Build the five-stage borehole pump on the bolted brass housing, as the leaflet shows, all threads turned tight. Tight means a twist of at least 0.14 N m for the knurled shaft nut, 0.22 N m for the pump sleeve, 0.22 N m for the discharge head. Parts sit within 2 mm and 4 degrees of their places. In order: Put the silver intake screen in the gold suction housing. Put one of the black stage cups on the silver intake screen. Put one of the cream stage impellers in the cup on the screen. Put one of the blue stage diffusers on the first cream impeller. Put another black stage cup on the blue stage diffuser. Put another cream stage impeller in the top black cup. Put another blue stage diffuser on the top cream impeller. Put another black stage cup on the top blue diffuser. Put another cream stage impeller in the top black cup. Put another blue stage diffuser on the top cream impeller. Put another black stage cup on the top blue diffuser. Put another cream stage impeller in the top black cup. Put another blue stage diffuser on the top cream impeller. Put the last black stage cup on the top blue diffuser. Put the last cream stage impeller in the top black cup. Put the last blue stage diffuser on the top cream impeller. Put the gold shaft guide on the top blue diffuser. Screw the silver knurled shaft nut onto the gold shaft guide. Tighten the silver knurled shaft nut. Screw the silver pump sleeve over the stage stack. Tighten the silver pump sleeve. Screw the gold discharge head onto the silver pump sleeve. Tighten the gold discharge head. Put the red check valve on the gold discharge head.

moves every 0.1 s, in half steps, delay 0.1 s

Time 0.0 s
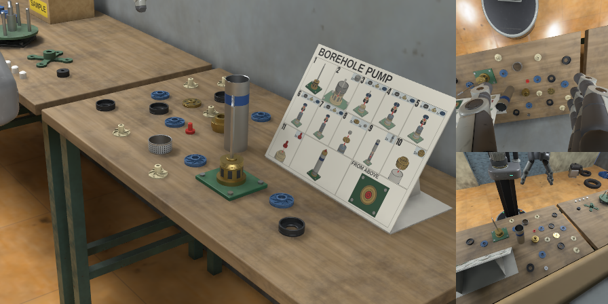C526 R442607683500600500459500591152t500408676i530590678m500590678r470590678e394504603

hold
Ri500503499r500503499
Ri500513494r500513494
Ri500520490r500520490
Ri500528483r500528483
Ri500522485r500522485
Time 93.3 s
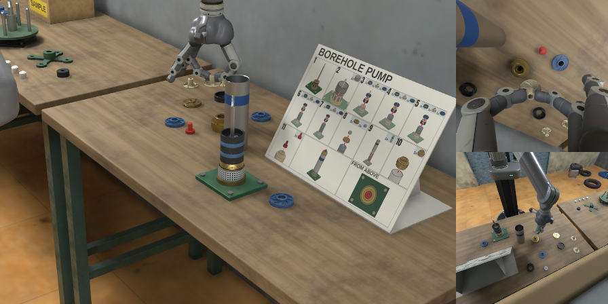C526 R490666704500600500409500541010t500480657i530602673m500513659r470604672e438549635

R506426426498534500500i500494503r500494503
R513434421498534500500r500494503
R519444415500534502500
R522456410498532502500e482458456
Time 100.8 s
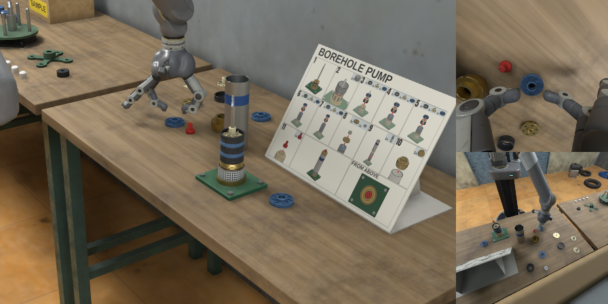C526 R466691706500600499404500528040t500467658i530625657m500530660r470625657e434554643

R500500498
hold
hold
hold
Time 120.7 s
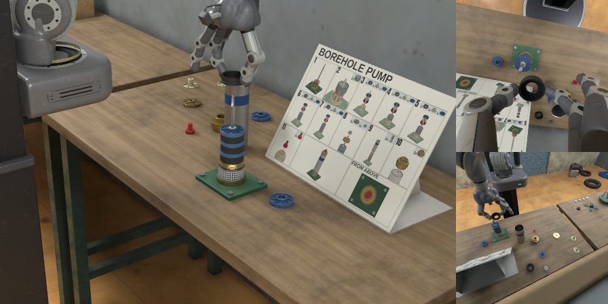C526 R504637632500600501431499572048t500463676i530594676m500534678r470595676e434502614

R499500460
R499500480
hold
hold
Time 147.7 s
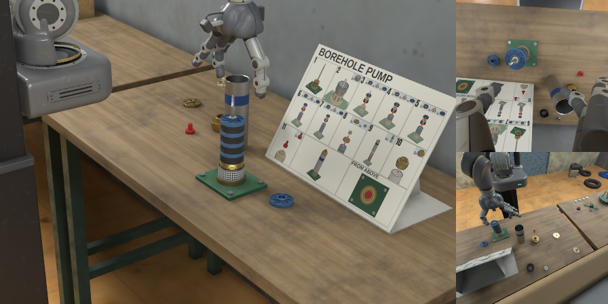C526 R508642643502600501439500579118t500426676i530621660m500567678r470625657e440504619

R524500602502492498500t500508499m500488500
R524508602502494498500t500508499m500495500
R522516600502494498500t500509500m500495500e535526552
R522522598502494500500t500509500m500496500
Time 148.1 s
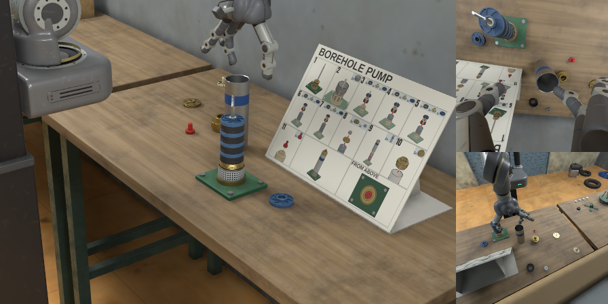C526 R513642665502600502435500576095t500434676i530621660m500553678r470625657e447508627

R523530596502492500500t500510500m500496500
R531538591500492498500t500510500
R538546584500492500500t500499500i500503497m500496500
R545552577502492500500t500503500i500501499m500490499r500496504
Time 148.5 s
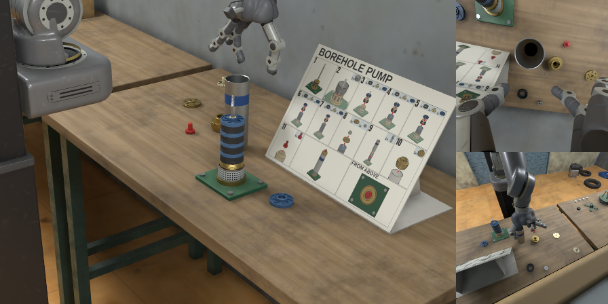C526 R518648686502600502431500572082t500444676i530621660m500550678r470625657e456516640

R555560559502494500500t500501500i500504496m500499500r500500499
R565566544500494500500t500506500i500503497m500495500r500498501
R573570528500494500500t500504500i500505496m500505501r500502498
R577572516500494500500
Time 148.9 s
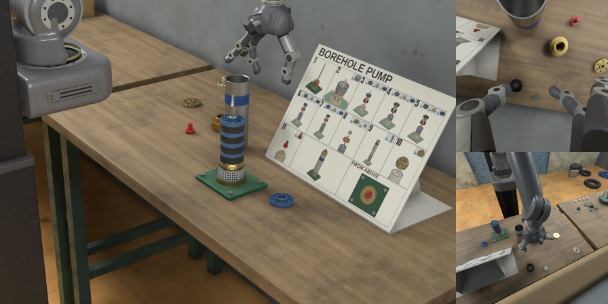C526 R530661701501600501427500569075t500446676i530620661m500545678r470622658e469531651

R577572504
R574572496500498500500i500504496
R559570492
R545564490502498498500i500503497
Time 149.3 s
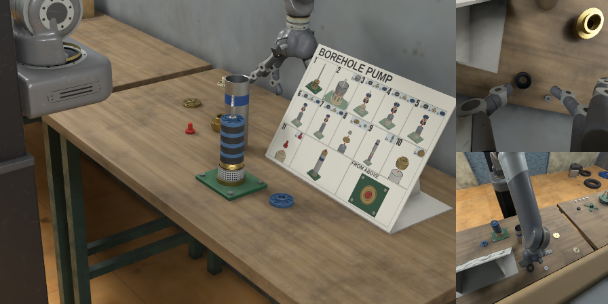C526 R546677703499600500425499567076t500449676i530622659m500548678r470625657e482550656

R525546492i500504496
R510530497
R504514497500500498500
R502504498
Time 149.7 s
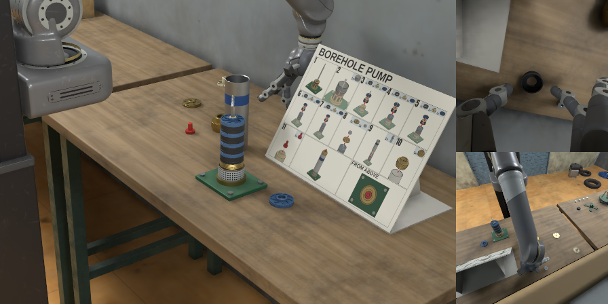C526 R552688702499600500425499566076t500449676i530622660m500548678r470625657e488560656

hold
hold
hold
hold
R498510500
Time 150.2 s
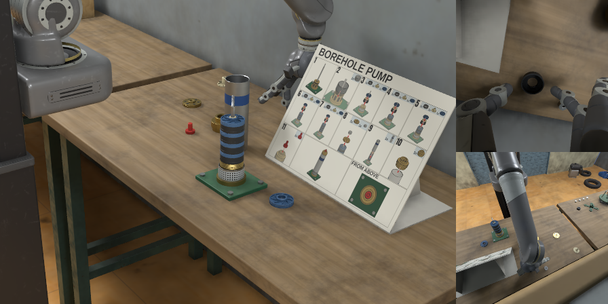C526 R552689702500600500425500566076t500449676i530622660m500548678r470625657e488560656

R496522503
R498528502
R500524502
R500516500
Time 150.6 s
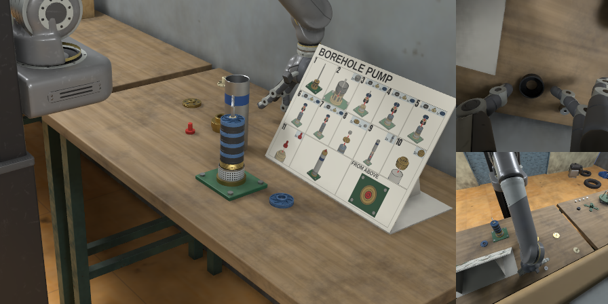C526 R552693702500600500425500566076t500449676i530622660m500548678r470625657e488563657

R500508500
R498504500
hold
hold
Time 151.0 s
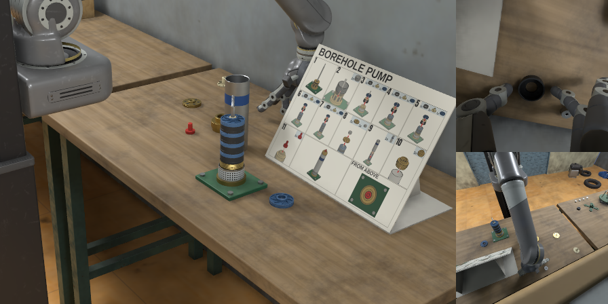C526 R552695703500600500425500566076t500449676i530622660m500548678r470625657e489565657

hold
Rt500508500i500503497m500492500
Rt500512500m500488500
Rt500512500m500488500
Rt500512500m500487500
Rt500512500m500489500
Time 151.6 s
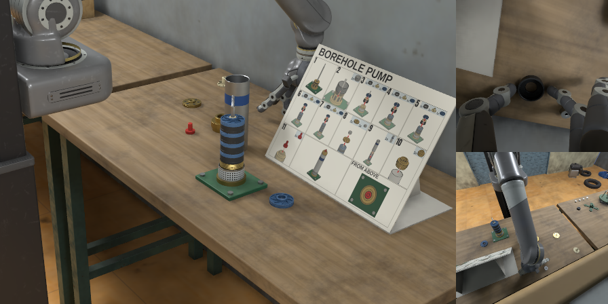C526 R552695703500600500425500566058t500458676i530621660m500539679r470625657e489564657

Rt500503500i500503497m500495499r500499501
Rt500504498i500501499m500490497r500494505
Rt500508497i500497503m500484495r500493506
Ri500494505r500492506
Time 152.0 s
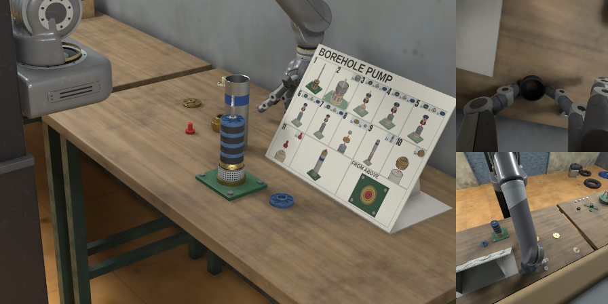C526 R552695703500600500425500566049t500462676i530620661m500535679r470623658e489564657

Rt500511498i500493506m500484496r500492506
Ri500493505r500492506
Ri500494504r500492505
Ri500494504r500492505
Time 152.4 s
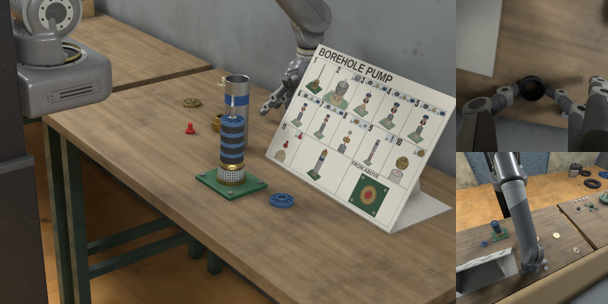C526 R552695703500600500425500566048t500463676i530612668m500534678r470613666e489565657

R500492500i500494504r500492505
R498482498i500495503r500492505
R488462498r500492505
R475438497i500498501r500492504e476444499
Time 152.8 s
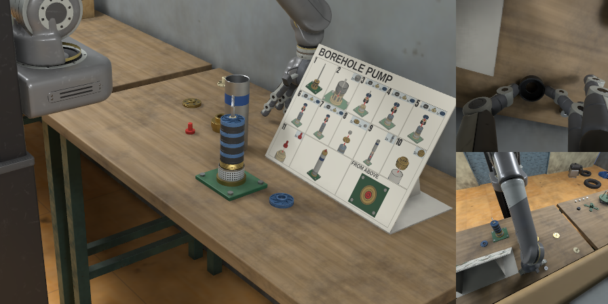C526 R552693702500600500425500566048t500463676i530605672m500534678r470604672e488563657

R463420497498500502500i500498501
R453412494
R446412487496500503500i500497501r500498501
R443412482
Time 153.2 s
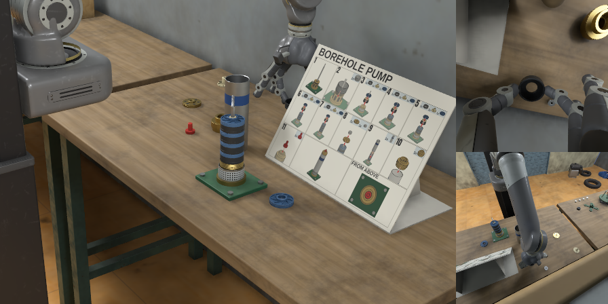C526 R544677702500600500425500566048t500463676i530603673m500534678r470596676e481548655

R442416476497500505500i500497501
R443420465i500496502r500499500
R449424452i500495502
R457428437496500503500
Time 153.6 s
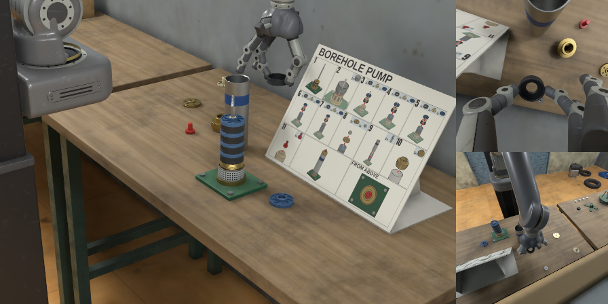C526 R531659696499600498425500566048t500463676i530599674m500534678r470595676e470530649

R469438423
R480446412
R485454405
R489460403500500502500
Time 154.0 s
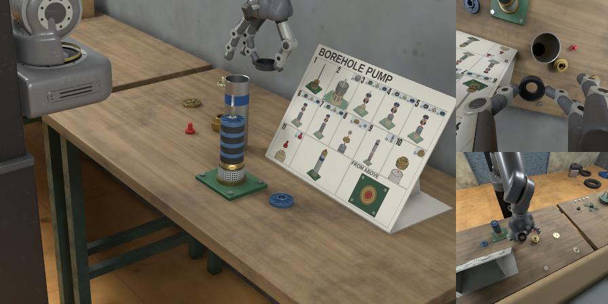C526 R524644680498600497424500565048t500463676i530595676m500534678r470594676e459517637

R486466401
R480470400500500500500
R474474401
R468480401500502500500
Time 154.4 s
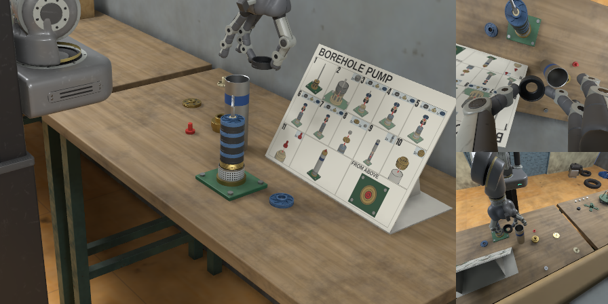C526 R521637658498600498424500565048t500463676i530595676m500534678r470594676e450509625

R462488402
R455496405502500500500
R452502414
R456508427500500500500
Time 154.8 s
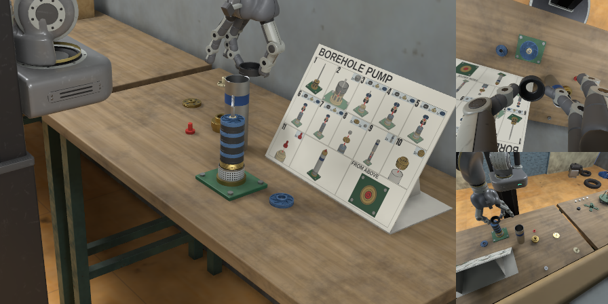C526 R512634636499600500425499566048t500463676i530595676m500534678r470594676e438503616

R467514448
R478516471500500500500
R488512486
hold
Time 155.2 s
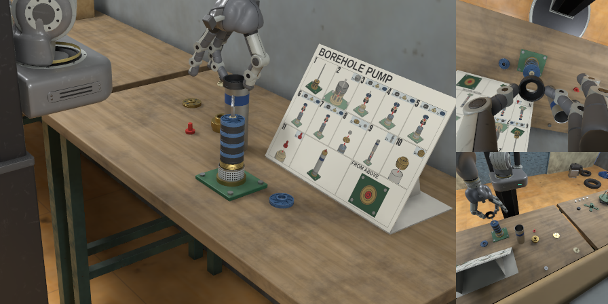C526 R504636624500600501424499566048t500463676i530595676m500534678r470594676e432501613

hold
hold
hold
hold
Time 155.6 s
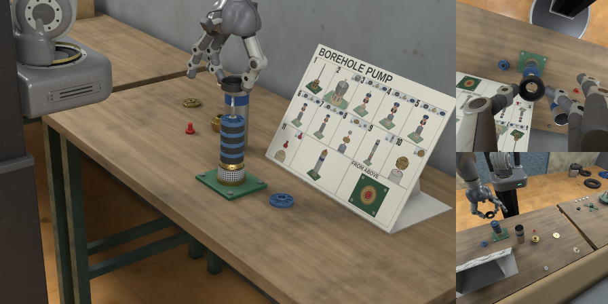C526 R504637624500600501424499566048t500463676i530595676m500534678r470594676e432501613

R502510500498500500500
R502522500
R500542502
R500558502
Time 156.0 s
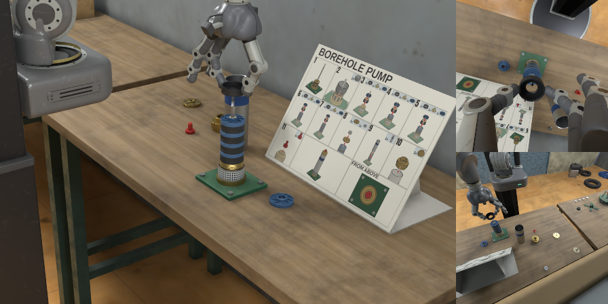C526 R504640624500600500424500566048t500463676i530595676m500534678r470594676e434502613

R500558500
R500550500
R498536500
R500524500
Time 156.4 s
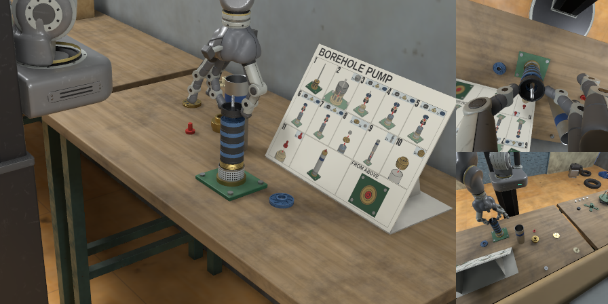C526 R504653624499600500425500566048t500463676i530595676m500534678r470594676e444505615

R500512500
hold
hold
hold
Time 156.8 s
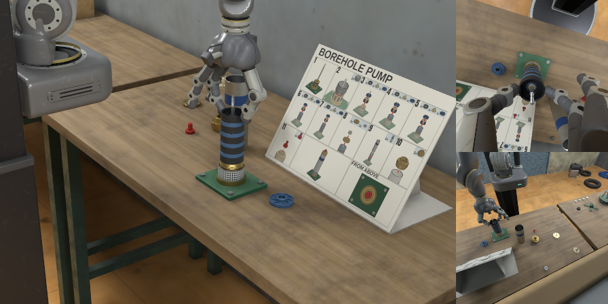C526 R504655624500600500424500566048t500463676i530595676m500534678r470594676e447506615

hold
Rt500507499i500501499m500488498r500502499
Rt500495503i500509496m500504503r500510495
Rt500468506i500520489m500525505r500517491
Rt500452502i500521487m500546502r500522487
Rt500452497i500519486m500550497r500517489
Ri500513490r500514489
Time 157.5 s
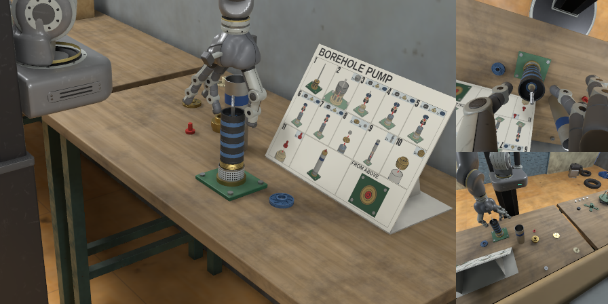C526 R504655624500600500424500566094t500439682i530611667m500556683r470610668e447506615

Rt500486496m500516496
Rt500493497i500504497
Rt500495498
R500494502t500506499m500492500r500501499
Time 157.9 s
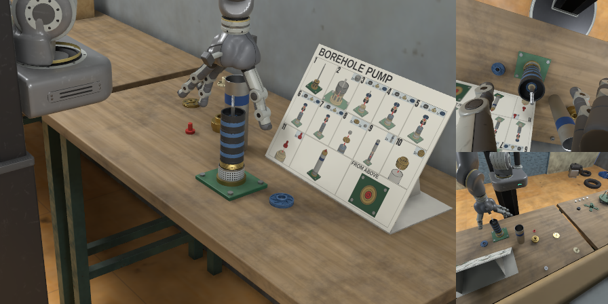C526 R504655624500600500424500566152t500410677i530625657m500590678r470624658e447506615

R499486510t500511500m500489500
R500476528502500498500m500489499
R501470554t500509499m500490499
R504470576502500500500t500507499m500490499
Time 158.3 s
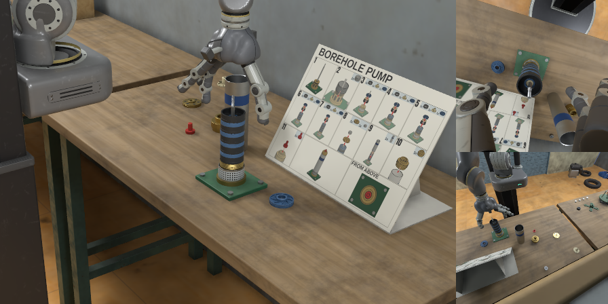C526 R504652627500600500424500566138t500418677i530625657m500579679r470624657e444505616

R507474592502500498500t500507499m500488500
R507480598504500497500t500507500m500488500
R510486600504500497500t500507500m500487500
R512494599504500497500t500508500m500488500
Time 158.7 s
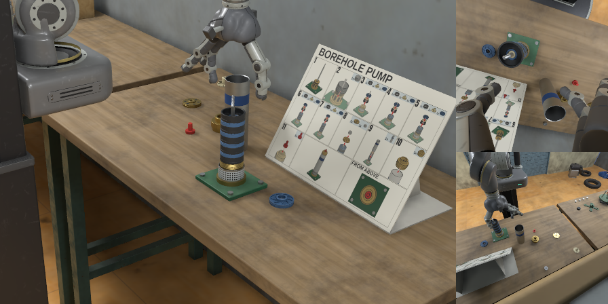C526 R505646646502600502425500566116t500426676i530625657m500566678r470624657e441504620

R512500601504500497500t500508500m500488500
R510504602506500497500t500509500m500488499e518516544
R510508602506500497500t500509500m500488494e520518546
R510514600503498495500t500510500m500488489
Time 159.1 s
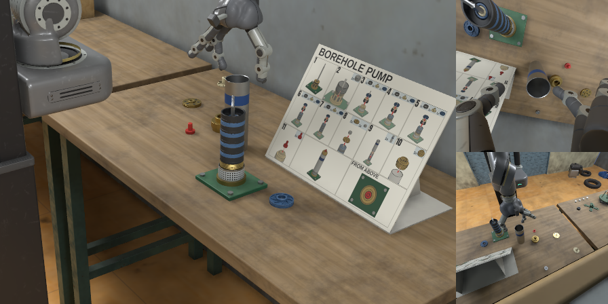C526 R508646669504600504425500566093t500434676i530625657m500551678r470624657e445507629

R509520598505498495500t500510500m500487484
R507524598t500510500m500489488
R505526598506500497500t500509499m500496493
R503530598505500495500t500511493m500497498
